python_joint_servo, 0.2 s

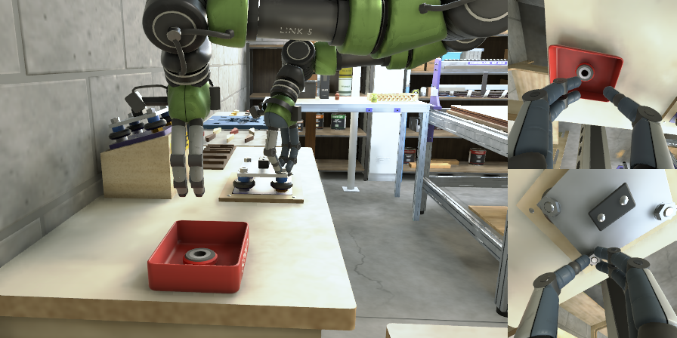R joints -20 16 69 36 -66 115, 546 7 68, -1 -1 -100, -25 -97 1, 6, tips 0 -12 144, 12 11 146, -12 11 146. L joints 25 19 75 40 -94 90, 563 366 125, 0 0 -100, 38 -93 0, 32, tips 0 25 145, 12 -25 146, -12 -25 147. Torso joints 829. Base. Camera 259 896 291, 36 -90 -24, -93 -37 0
right.servo_j([-0.343, 0.274, 1.212, 0.624, -1.143, 2.001])
right.gripper.move(0.006)
right.move_thumb(0.000, -0.012, 0.144)
right.move_index(0.012, 0.011, 0.146)
right.move_middle(-0.012, 0.011, 0.146)
left.servo_j([0.437, 0.323, 1.307, 0.704, -1.648, 1.568])
left.gripper.move(0.032)
left.move_thumb(0.000, 0.025, 0.145)
left.move_index(0.012, -0.025, 0.146)
left.move_middle(-0.012, -0.025, 0.147)
torso.move(0.829)
base.move(0.000, 0.000, 0.000)

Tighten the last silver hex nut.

right.servo_j([-0.411, 0.192, 1.325, 0.286, -0.871, 2.680])
right.gripper.move(0.000)
right.move_thumb(0.000, 0.001, 0.138)
right.move_index(0.012, 0.002, 0.142)
right.move_middle(-0.012, 0.002, 0.142)
left.servo_j([0.437, 0.321, 1.310, 0.704, -1.648, 1.568])
left.move_middle(-0.012, -0.025, 0.146)
